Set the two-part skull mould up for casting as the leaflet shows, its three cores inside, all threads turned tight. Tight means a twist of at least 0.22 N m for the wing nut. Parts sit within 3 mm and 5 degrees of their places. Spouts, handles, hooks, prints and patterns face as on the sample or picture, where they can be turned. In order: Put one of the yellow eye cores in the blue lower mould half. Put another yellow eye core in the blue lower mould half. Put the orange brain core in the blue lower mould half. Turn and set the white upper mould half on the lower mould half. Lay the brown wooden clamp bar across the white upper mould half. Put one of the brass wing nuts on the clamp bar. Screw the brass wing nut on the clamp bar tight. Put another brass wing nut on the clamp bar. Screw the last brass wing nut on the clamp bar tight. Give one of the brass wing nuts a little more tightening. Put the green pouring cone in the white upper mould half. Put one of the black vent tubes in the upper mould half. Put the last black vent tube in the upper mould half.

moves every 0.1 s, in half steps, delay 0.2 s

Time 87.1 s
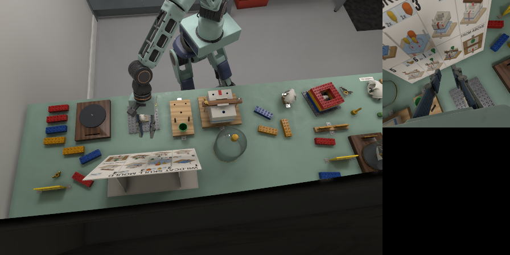C568 R459714327496589454400500508034e508608419

B481459500
B481460500
B481460500
B482460500
B482461500
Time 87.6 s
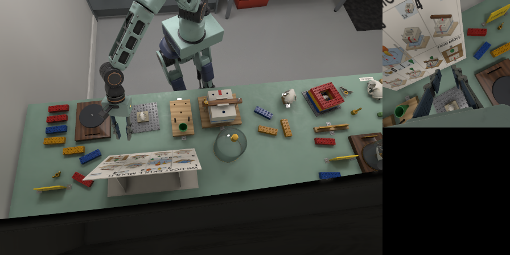C568 R435714324496589454400500508034e485608416

B482462500
B483463500
B484464500
B484464500
B484466500
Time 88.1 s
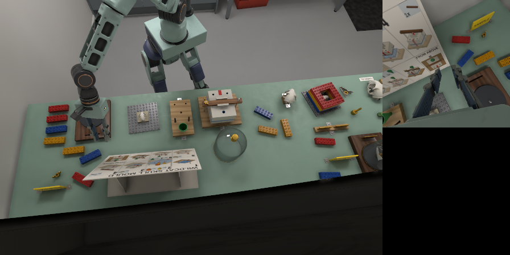C568 R412714321496589454400500508034e462608413

B485468500
B486470500
B487472500
B488474500
B489476500
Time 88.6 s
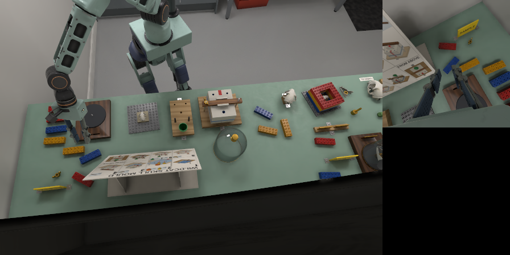C568 R392714319496589454400500508034e442608411

B490478500
B491480500
B492483500
B493485500
B494488500
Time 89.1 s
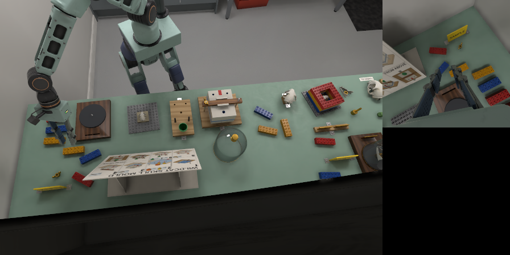C568 R378714317496589454400500508034e428608409

B496491500
B497493500
B498496500
hold
hold
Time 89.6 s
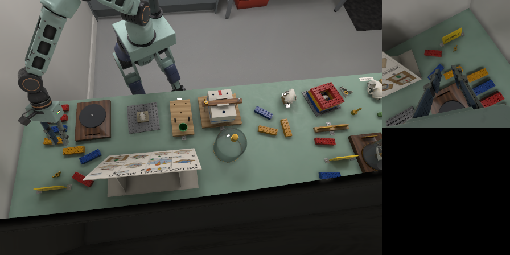C568 R372714316496589454400500508034e421608408

hold
hold
R499500498
R495506492500502500500
R490514480497504499500
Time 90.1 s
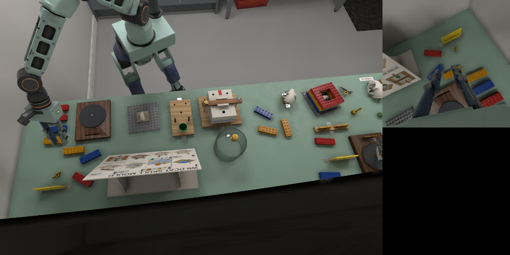C568 R371714316496589454400500508034e421608408

R482524464493512500500
R474532455489522502500
R472542447486528504500
R472550447484530505500
R472552447484530505500
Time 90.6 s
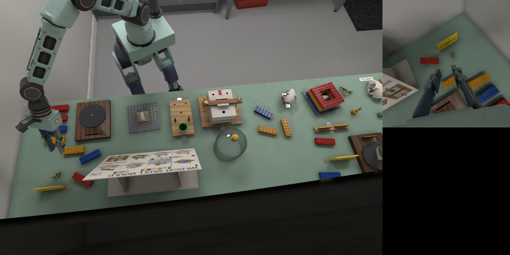C568 R367719308490586450402500520034e419613403

R472554447484532505500
R472554447484532508500
R474554450484530508500
R478546457487524506500
R480540465490520506500
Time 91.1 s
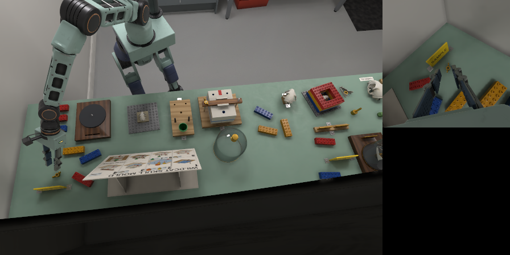C568 R359734294471578444411500546034e420626391

R487528475493514504500
R492518484
R495508492498502501500
hold
hold
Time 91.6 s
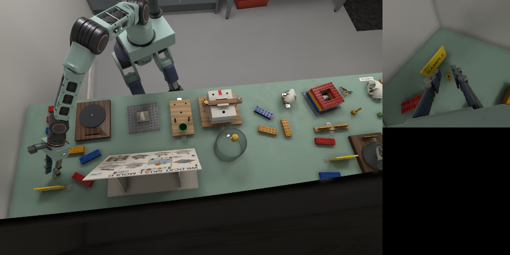C568 R355742287462573444418500557034e424638382

hold
hold
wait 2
R500508500500496500500
R500518500500494500500
R498528501500496500500
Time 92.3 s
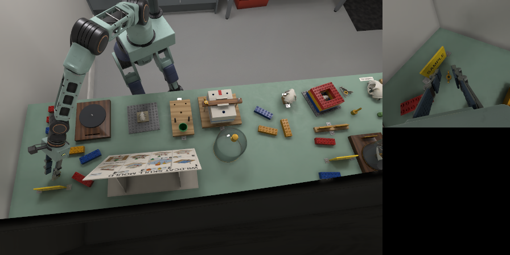C568 R355742286461573444418500557034e424638382

R500534500
R500532500
R500522500
hold
hold
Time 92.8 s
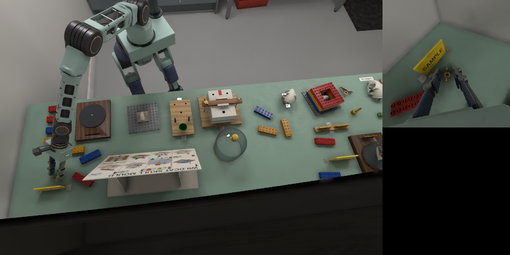C568 R355750287462573443416500555034e417641383

hold
R500500500500500500479
hold
hold
hold
hold
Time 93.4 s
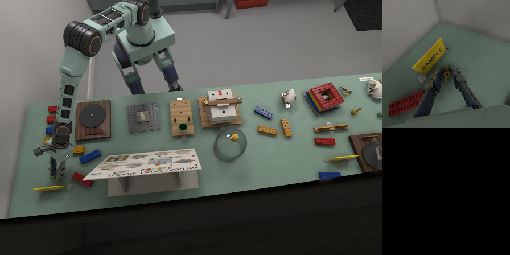C568 R355750287463573443416500555023e416642383

hold
hold
hold
R501486502
R505470508
R521450527500496500500
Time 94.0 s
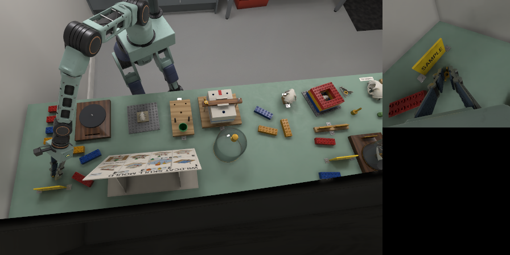C568 R355750287463573443416500555017e416642383

R540436541500490500500
R552430553502484499500
R566430553502476499500
R576432549502470499500
R584436544502468499500
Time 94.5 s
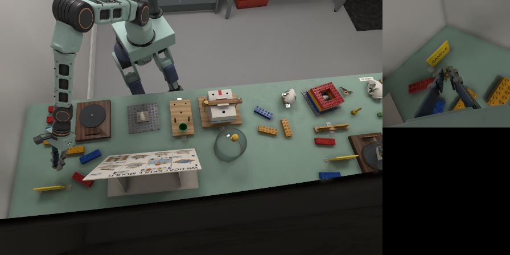C568 R364735296467573440412499547017e414626393

R593442539502466499500
R599448534499464498500
R601458529501464497500
R604462527502464499500
R610468525502464499500
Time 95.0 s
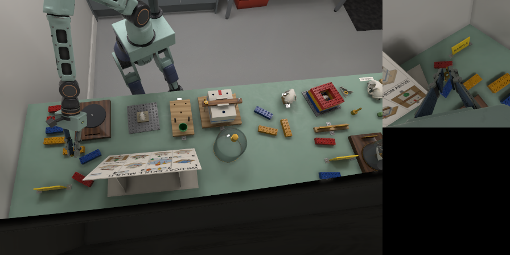C568 R388719307486573433402499519017e409609414

R613474526499464498500
R612478524499464498500
R610482525499464498500
R611486527502466499500
R612488529502466499500
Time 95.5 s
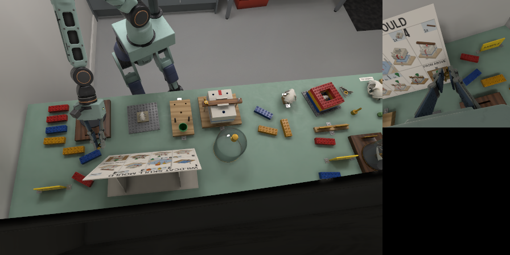C568 R417712313508573432401499487017e408603425

R615492532501464497500
R607494532499466498500
R608496534499466498500
R609498535500466500500e491506494
R608498536500466500500e493508488
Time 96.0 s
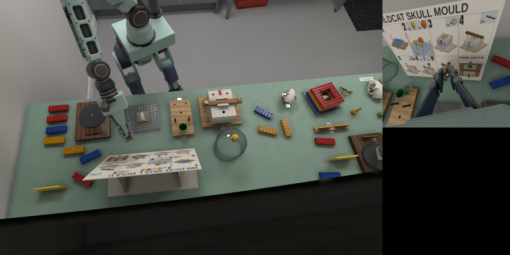C568 R447710322529573438410499457017e408601429

R607500539502464499500e498508485
R608502541502464499500e502508480
R603502540499466498500e507508477
R605502543499466498500e509510473
R604504546500466500500e511512469
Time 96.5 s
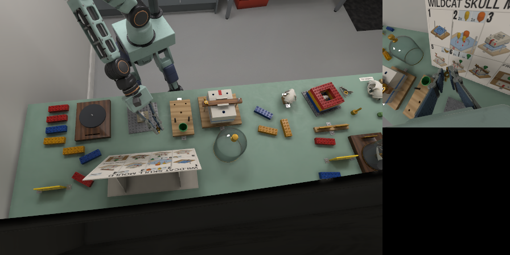C568 R476710332547574451428499430017e409603425

R602504547500466500500e516512466
R604504548502466499500
R604506548501466497500
R602506549499466498500
R600506551500466500500
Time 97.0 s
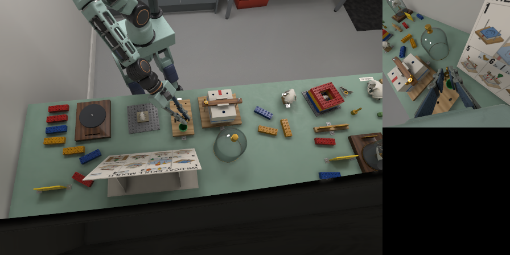C568 R504711344560574468454499411017e414605417

R599508553500466500500
R597508553500468500500
R598508554499466498500
R598510554499466498500e550528455
R599510556500468500500e555530456
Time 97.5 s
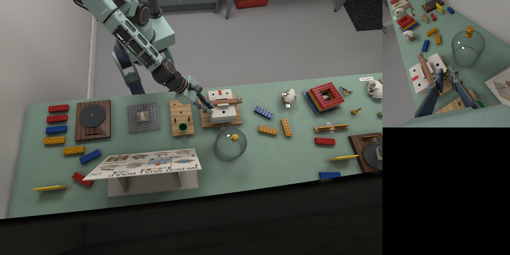C568 R532713358567574488483499401017e425609406

R597510557500472500500e564526462
R593510555500476500500
R582510548499484498500
R568510540499490498500
R546506528
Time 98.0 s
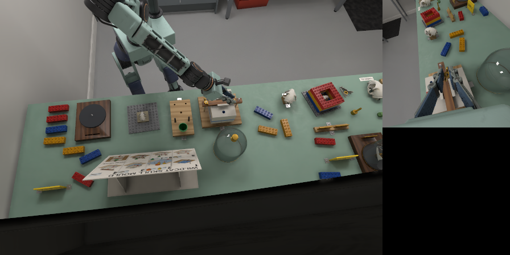C568 R558716373567574507510499401017e441616396

R529502517
R513500509
hold
hold
hold
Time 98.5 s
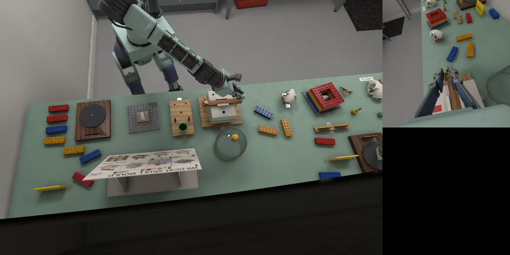C568 R567717378568573508513499401017e451617395

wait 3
R502502499
R502506496503500501500
R501510494
R501512494
R501510497
R500510500
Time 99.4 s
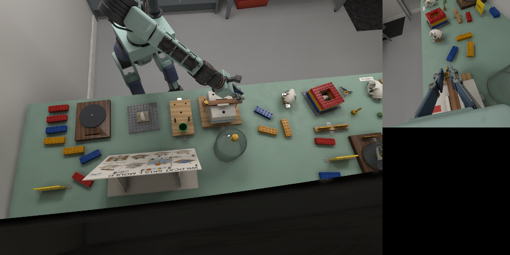C568 R567718378567573509513500401017e451618394

R500510500
R500510500
R500510500
R500508500
hold
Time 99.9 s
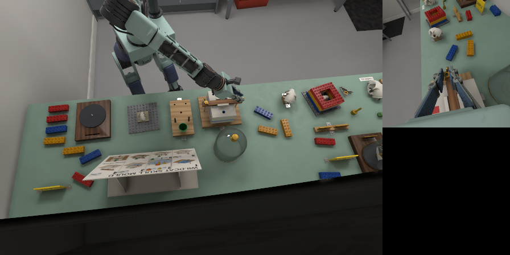C568 R567721377567573509513500401017e452620393

hold
hold
R500500500500498500511
hold
R500500500500500500500
R500500500
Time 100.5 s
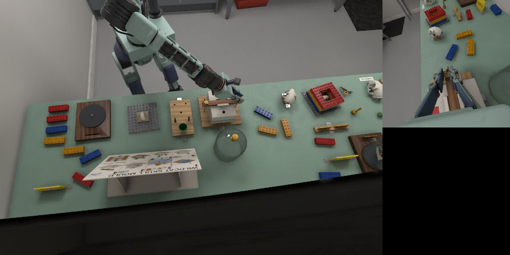C568 R567722378567573509514500401017e452621392

hold
hold
R500494500499500513500
R501486502496500528500
R505480504495500534500
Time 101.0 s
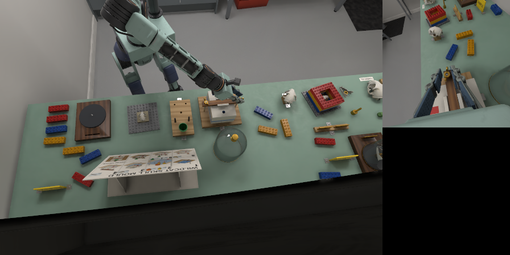C568 R567722377567574509513500401028e452621392

R502480503495500534500
R498482501495500534500e562480551
R499482506495500534500e557490542
R496488512493500535500e555498539
R492496517493500535472e553502533
